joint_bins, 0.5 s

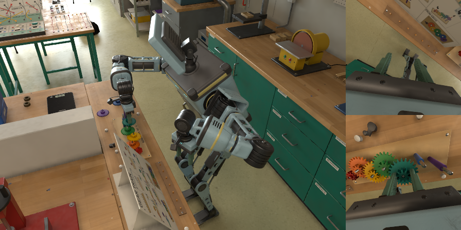R joints 119 30 -85 111 -86 94 -95, 442 -91 104, 0 1 -100, -6 -100 -1, 33. L joints 146 83 -95 128 -71 107 -114, 345 383 195, 0 0 -100, 31 -95 0, 60. Torso joints 401. Base. Camera 777 1168 1131, -34 -71 -62, -90 44 -1

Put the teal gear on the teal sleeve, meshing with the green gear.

125 128 126 128 124 125 128 50 128 128 128 128 128 128 128 138 128 128 128 128
